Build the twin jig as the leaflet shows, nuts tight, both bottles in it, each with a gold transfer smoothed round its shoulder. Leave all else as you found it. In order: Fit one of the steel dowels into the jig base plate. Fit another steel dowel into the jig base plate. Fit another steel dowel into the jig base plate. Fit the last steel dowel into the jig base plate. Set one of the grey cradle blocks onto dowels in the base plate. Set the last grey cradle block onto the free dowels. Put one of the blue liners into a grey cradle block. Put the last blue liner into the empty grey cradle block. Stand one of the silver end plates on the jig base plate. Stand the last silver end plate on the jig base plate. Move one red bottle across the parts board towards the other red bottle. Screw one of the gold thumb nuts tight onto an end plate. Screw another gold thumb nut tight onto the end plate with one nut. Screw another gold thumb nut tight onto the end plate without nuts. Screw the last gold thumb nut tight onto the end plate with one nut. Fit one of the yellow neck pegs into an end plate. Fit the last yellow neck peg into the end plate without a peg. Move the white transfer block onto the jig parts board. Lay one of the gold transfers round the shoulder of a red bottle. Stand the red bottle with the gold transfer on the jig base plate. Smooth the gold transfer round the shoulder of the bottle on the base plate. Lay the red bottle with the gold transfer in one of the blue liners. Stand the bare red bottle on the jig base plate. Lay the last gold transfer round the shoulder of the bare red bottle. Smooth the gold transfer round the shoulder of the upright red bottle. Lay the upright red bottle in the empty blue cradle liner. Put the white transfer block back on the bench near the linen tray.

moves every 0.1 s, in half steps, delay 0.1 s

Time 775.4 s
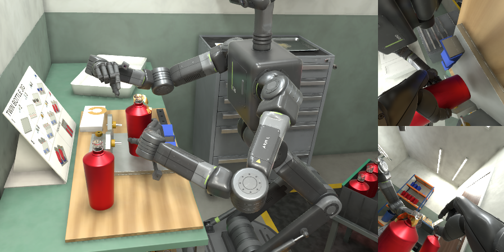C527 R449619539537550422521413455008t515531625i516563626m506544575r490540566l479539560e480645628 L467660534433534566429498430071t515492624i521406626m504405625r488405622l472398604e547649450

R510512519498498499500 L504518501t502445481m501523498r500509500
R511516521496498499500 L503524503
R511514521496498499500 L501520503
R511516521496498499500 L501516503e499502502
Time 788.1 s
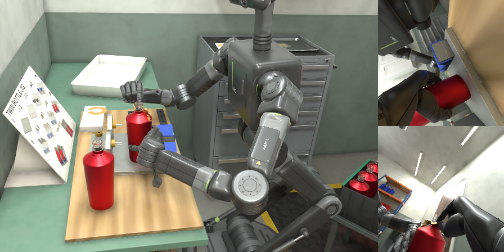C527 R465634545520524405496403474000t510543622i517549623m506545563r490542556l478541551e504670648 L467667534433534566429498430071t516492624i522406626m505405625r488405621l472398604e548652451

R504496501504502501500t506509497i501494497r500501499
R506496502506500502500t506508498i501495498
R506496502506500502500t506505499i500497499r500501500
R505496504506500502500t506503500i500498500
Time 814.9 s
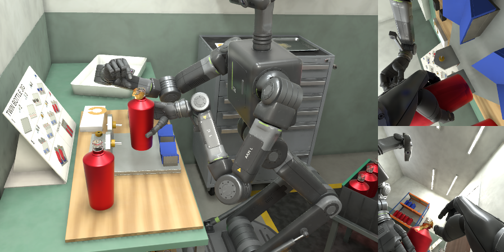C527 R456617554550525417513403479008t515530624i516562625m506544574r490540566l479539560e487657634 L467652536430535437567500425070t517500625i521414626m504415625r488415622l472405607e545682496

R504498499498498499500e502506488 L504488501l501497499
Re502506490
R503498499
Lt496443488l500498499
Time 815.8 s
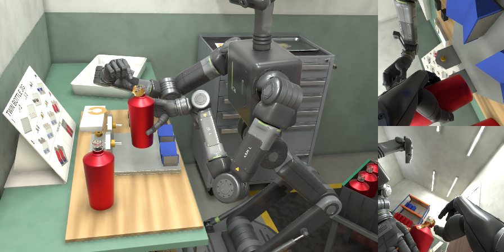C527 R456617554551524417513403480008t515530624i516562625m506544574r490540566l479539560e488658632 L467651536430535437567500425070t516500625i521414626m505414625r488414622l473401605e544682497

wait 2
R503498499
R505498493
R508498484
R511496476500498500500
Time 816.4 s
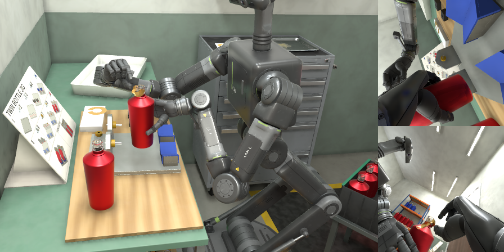C527 R457618553551524417513403480008t515530624i516562625m506544574r490540566l479539560e488658631 L467651536430535437567500425070t516500625i521414626m505415625r488414622l473401605e544682497

R511496474
R511496476
R510498478
R510498478500498500500
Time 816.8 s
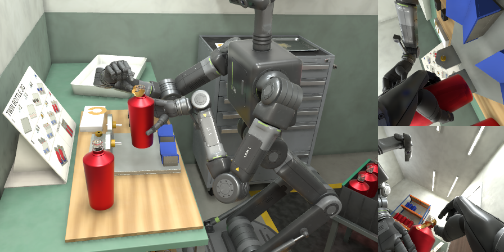C527 R458617548552524418513403480008t515530624i516562625m506544574r490540566l479539560e488658628 L467651536430535437567500426070t516500625i521414626m505415625r488414622l473401605e544682497

R512498479
R511498483
R510498484
R509498486500498500500
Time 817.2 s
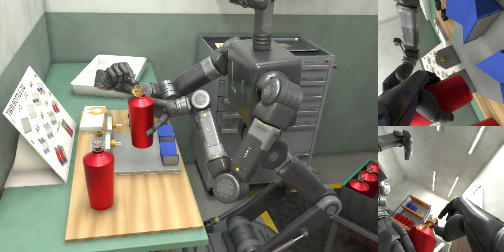C527 R460617544552524418513403480008t515530624i516562625m506544574r490540566l479539560e488658625 L467651536430535437567500426070t516500625i521414626m505415625r488414622l473401605e544682497

R510498489
R510498489
R510498489
R508496490500498500500
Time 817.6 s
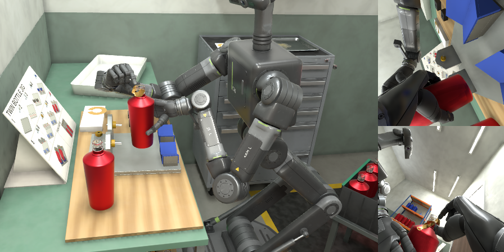C527 R462617542553524419513403480008t515530624i516562625m506544574r490540566l479539560e488659624 L467651536430535437567500425070t516500625i521414626m505415625r488414622l473401605e544682497

hold
hold
Lt497443488r501509499l499499500
hold
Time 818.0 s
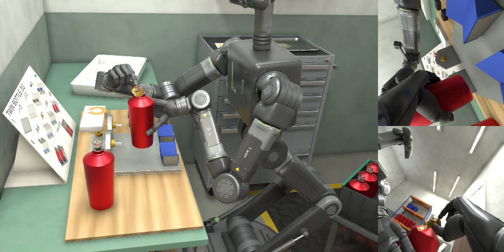C527 R462617541554524419513403480008t515530624i516562625m506544574r490540566l479539560e488658623 L467651536430535437567500425070t516500625i521414626m505415625r488414622l473401605e544682497

hold
Ll499498499
hold
Lt499444489l499497499
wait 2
R525498507 L504496501500502500500r500509499l501500500
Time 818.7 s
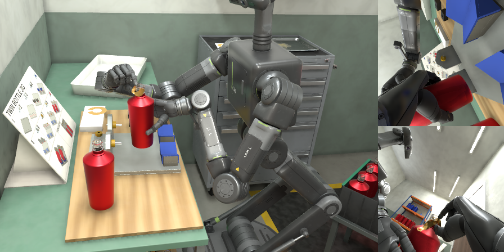C527 R462617541554524419513403480008t515530624i516563625m506544574r490540566l479539560e488658623 L467651536430535437567500425070t515500625i521414626m505414626r488414622l472398604e544682497

R548498509e518522526 L504496499500506500500
R564496483500498500500 L504494499500512500500
R561496450 L504494499500514500500i500531494m500517497l499503502
R515496429500498500500 L503496497500514500500
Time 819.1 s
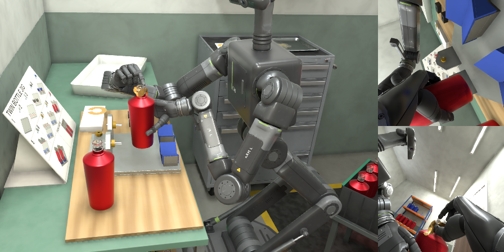C527 R472617539554524420513403480007t516531624i516563625m506544574r490540566l479539560e492663624 L468651536427535442562500422070t516500625i521414626m505414626r488414621l473398604e545682493

R463496433500498500500t499498500 L503496499500516500500
R433498480499496502500 L502494501497516501500
R433498533t497496501 L504492501497516501500l500502501
R464496559t496495501e485484529 L506492502497516501500
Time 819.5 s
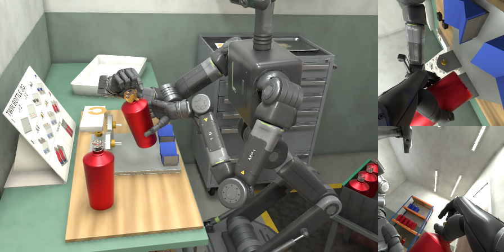C527 R464617531556524421514403480006t517533624i516563625m506544574r490540566l479539560e486655616 L467651535421535450553500415070t517500625i522415625m505414626r488413622l472401605e547680487

R497494554500500500500 L508492503499516502500
R510496531500498500500t496497500 L508494501499516502500i498530495r501509499l500503501
R507494511t499500500 L505498498499518502500
R503494499t501501500 L502498494499518502500
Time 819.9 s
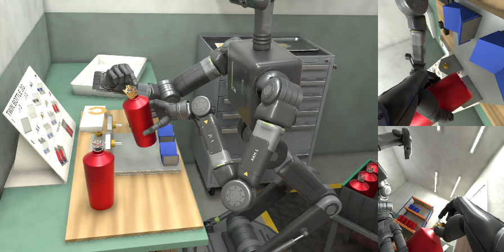C527 R462616540557524421514403481010t513528625i516563625m506544574r490540566l479539560e486656621 L468651536415535461542500409070t516499625i522415626m505414626r488413621l472405607e549677479

R501496498500498500500t502502500 L501496496500516500500l501510503
R501496498 L504496499500518500500
L504496499500518500500
L504496499498518499500
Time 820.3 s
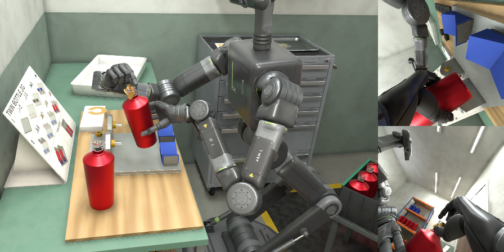C527 R462616539558524422514403481008t515530625i516563625m506544574r490540566l479539560e486655620 L468651536410535472530500405070t516500625i522415626m505414626r488413621l473411609e552673470

R502496501500498500500 L504494499500518500500t499444488i499531494r501510500l500502501
R502496501 L503494499499518502500
R503496499 L503496499499516502500
Rt499500500 L503496499500518500500l501501500
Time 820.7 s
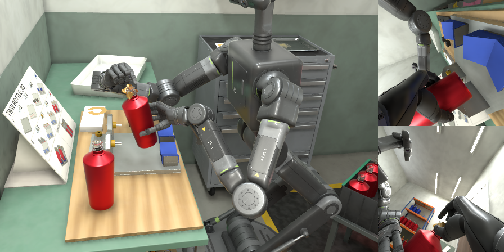C527 R462616539558524422514403481008t516530625i516563625m506544574r490540566l479539560e486655620 L468651536407534484517500401070t517499625i522415625m505414626r488413622l472411609e554668463

R503496499499498502500 L504496499498518499500
L504496499498518499500
L504496499498518499500
R502498501 L503496499497518501500t495444488l501501500
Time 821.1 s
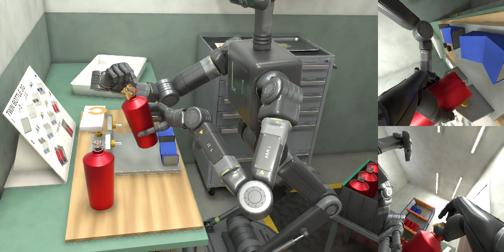C527 R462615538559524423515403481008t516530625i516563625m506544574r490540566l479539560e485654619 L468651536406535496504500400070t518499625i522414625m505414626r488414622l473412609e555661455

R502498501500498500500 L502496501497518501500
L504496501498518499500l500503501
R503498499t497500499 L504494501498518499500
L504494501497520501500
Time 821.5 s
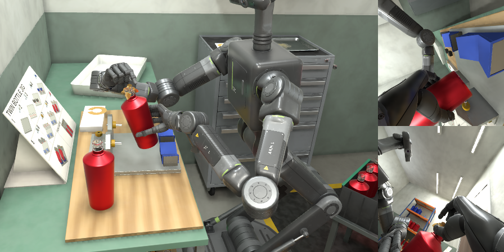C527 R462615538560524423515403481008t517531624i516563625m506544574r490540566l479539560e485654619 L468651536407535508491501400070t519499625i522414625m504414626r488414622l473413609e556653449

R503496499t496500499 L502496501497518501500t493444488l500501500
R500496500500498500500t496500500 L504496501497518501500
L504496501497518501500
Rt495500500 L502496501497516501500
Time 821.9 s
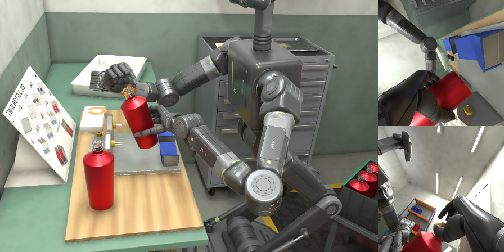C527 R462615538560525424515403481008t517530624i516563625m506544574r490540566l479539560e485653618 L469651536409535521479501402070t520499625i521414625m504415626r488415622l473414610e556644444

Rt495500500 L502496501496510501500t491444488l501501500
Rt495500500 L503496503496506501500e493486495
Rt495500500
Rt494500500 Lt490444488
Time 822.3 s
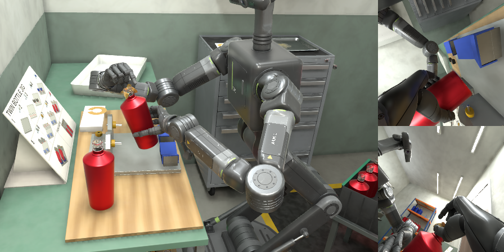C527 R462615538561524424515403481008t516530624i516563625m506544574r490540566l479539560e485653618 L468651535410535526473502404070t519499625i521414625m504415626r488415622l474414609e555641443

hold
Lt489444488l501501500
R506496502t494500500
R509496505
R510496508 Lt488444487m501517496
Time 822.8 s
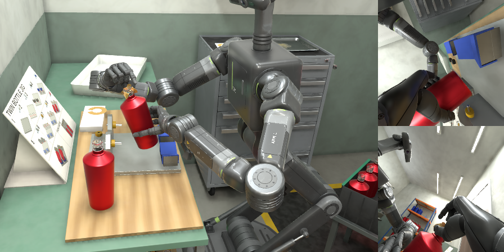C527 R462615538561525424515403481008t515530625i516563625m506544574r490540566l479539560e485654619 L468651535410535526473502404070t519499625i521414625m504415626r488415622l474414609e555641443

R509496510
R507496511
R507496511
R506496513t497500500
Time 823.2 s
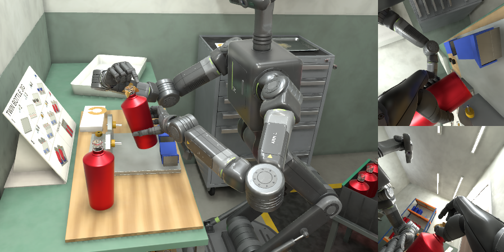C527 R463615540560525424515403481008t513530625i516563625m506544574r490540566l479539560e486655621 L468651535410535526473502404070t515500625i522415625m504415626r488414622l474413609e555641443

R505496515
R503496516t499500499 Lt494443488i499529495m501516497r501509499l499503501
R502496518
R502496518t500501499
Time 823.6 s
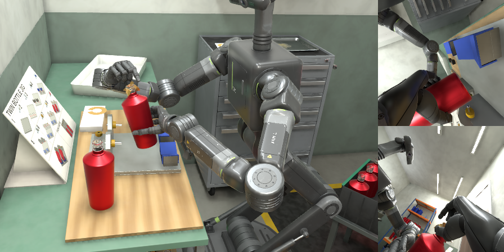C527 R464614543560524424515403481008t512530624i516563625m506544574r490540566l479539560e486656623 L468651535410535526472501404070t511500624i522416625m505415626r489413622l475411609e555641443

R503496516t501500500 Lt498443489r500509499
R502498511t503500500 L504494501499500502500t500443489l498505502
R502498507
L502496501t501444489
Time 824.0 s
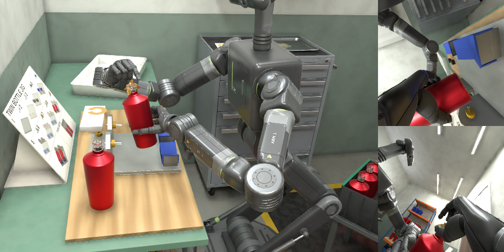C527 R464614545560524424515403481008t514531624i516563625m506544574r490540566l479539560e486656624 L469651536410535526472500404070t511500624i522416625m505414626r489412621l474410609e555641443

hold
Lt501443489l498504501
hold
Lt502443489i498529495
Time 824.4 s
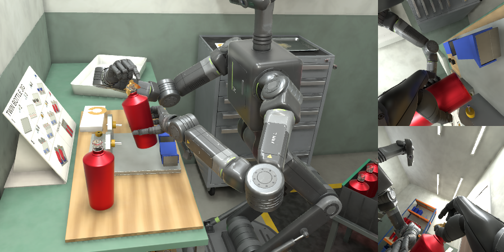C527 R464614545560524424515403481008t515531624i516563625m506544574r490540566l479539560e486656624 L469651535410535526472500404070t513500624i522416625m505415626r489413621l474411609e555641443

hold
hold
hold
hold
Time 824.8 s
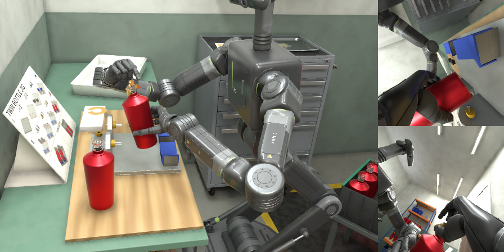C527 R464614545560524424515403481008t515531624i516563625m506544574r490540566l479539560e486656624 L469651535410535526472500404070t515500625i521415625m505415626r489413621l473411609e555641443

R502498505
Lt501444489m500517496r500509500l499504501
hold
hold
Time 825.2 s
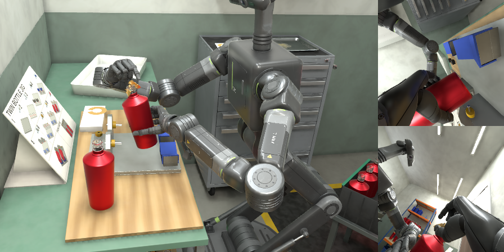C527 R464614546560524424515403481008t515531624i516563625m506544574r490540566l479539560e486656624 L469651535410535526472500404070t516500625i521415625m505415626r488414622l473412609e555641443

hold
hold
R503496503
R506496502499502502500 L501496503499504502500
R508496503501506504500 L499496502501508504500
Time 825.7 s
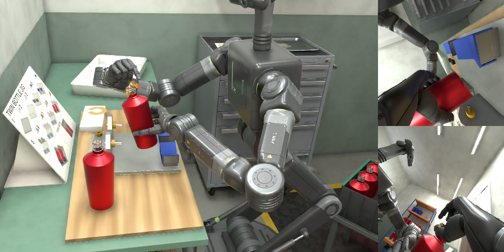C527 R464614546560525424515403481008t515531624i516563625m506544574r490540566l479539560e486656624 L469651536410534527471500404070t516500625i521415625m505415626r488414622l473413609e555641443

R509496503500510506500 L498496499502510507500
R514494503502514507500e506506525 L498496499502512507500
R516494502503516510500 L496494499502514507500
R516492502503516510500 L495494502503516510500e497514508
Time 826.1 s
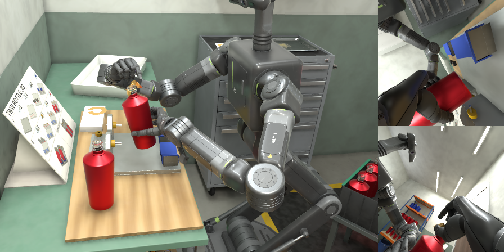C527 R466614545551529419519404478008t515531624i516563625m506544574r490540566l479539560e488658629 L468651535411530535463500407070t517500625i521415625m505415626r488414622l473413609e555642443

R516492502503518510500 L495494502502518511500
R517492500505520510500 L493494502504520512500i499530495l501502500
R519492501504520512500 L492494504504520512500
R519494501504520512500 L494494504504520512500
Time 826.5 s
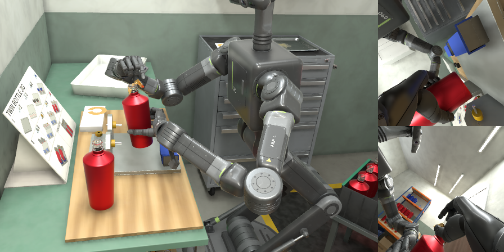C527 R469613545537535414523407472008t515531624i516563625m506544574r490540566l479539560e490660635 L466650536415521548450499413070t517500625i521415626m505415626r488414622l474413609e554648446

R517492500505520510500 L496492505504518512500
R515494499505518508500 L496494505505518510500l499503501
R513494498504516508500 L495494507505516508500
R511496498504514508500 L496494505504514506500
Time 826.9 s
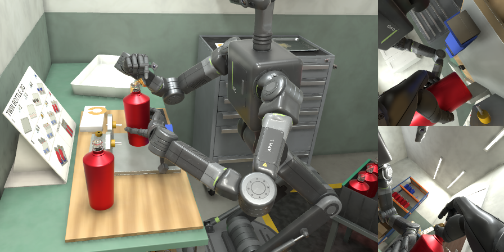C527 R471612544523540411525409466008t515531624i516563625m506544574r490540566l479539560e491660641 L465649537421513560439498421070t517500625i521415626m505415626r488414622l474413609e552653451

R511496498502510505500 L498494506502510505500
R509496499503506503500 L501494504502506505500
R506496500501504503500 L501494503501504503500
hold
